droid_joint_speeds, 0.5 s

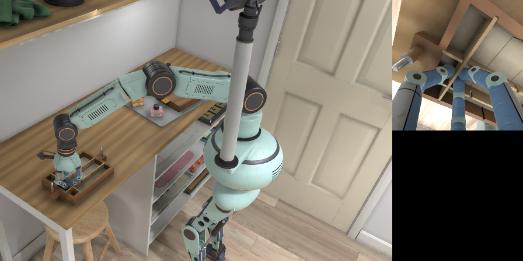R joints -55 67 53 -2 56 144, 379 567 43, -1 5 -100, 2 -100 -5, 6, tips 0 -14 147, 7 6 144, -7 6 145. Torso joints 321. Base. Camera -453 1226 1115, 37 -71 -60, -83 -54 13

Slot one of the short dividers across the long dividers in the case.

[0.04, -0.16, 0.16, 0.00, 0.00, -0.11, 0.89, 0.000, 0.000, 0.000, 0.007, 0.003, 0.003, -0.010, 0.004, 0.001, 0.000, 0.000, 0.000, 0.000]
